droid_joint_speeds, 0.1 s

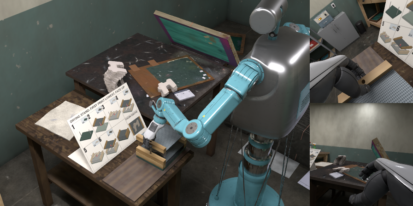R joints -65 50 15 114 19 28 58, 245 -343 197, 43 61 -67, 89 -18 41, 55, tips 15 11 124, 21 82 126, 4 82 126. L joints 19 56 -34 106 29 -94 126, 399 419 148, 12 -20 -97, 0 -98 20, 18, tips 15 -29 124, 22 -61 125, 5 -62 125. Torso joints 371. Base. Camera -484 1594 1500, 47 -64 -60, -80 -59 1

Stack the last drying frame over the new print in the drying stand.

[0.00, 0.00, 0.00, 0.00, 0.00, 0.00, 0.00, 0.42, 0.000, 0.000, 0.000, 0.000, 0.000, 0.000, 0.000, 0.000, 0.000, -0.09, -0.02, -0.01, -0.07, -0.08, 0.17, 0.04, 0.97, 0.000, 0.000, 0.000, 0.000, 0.000, 0.000, 0.000, 0.000, 0.000, 0.000, 0.000, 0.000, 0.00]
